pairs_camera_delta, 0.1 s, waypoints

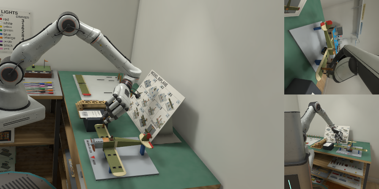R -181 121 1430, -74 67 -7, 37 31 -88, 5, tips 21 48 177, 22 85 178, 9 62 103, -14 58 93, -30 56 83. Base. Camera 793, 16 -91 -38

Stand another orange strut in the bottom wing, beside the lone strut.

position x=+2 y=-13 z=-5 rotation rx=+0.1 ry=-0.8 rz=+0.4 grip=+1 thumb thumb_x=+0 thumb_y=-1 thumb_z=+0 index index_x=+0 index_y=+0 index_z=+0 middle middle_x=+0 middle_y=+0 middle_z=+2 ring ring_x=+0 ring_y=-1 ring_z=+1 little little_x=+1 little_y=-1 little_z=+1 | base forward=+0 left=+0 turn_left=+0.1
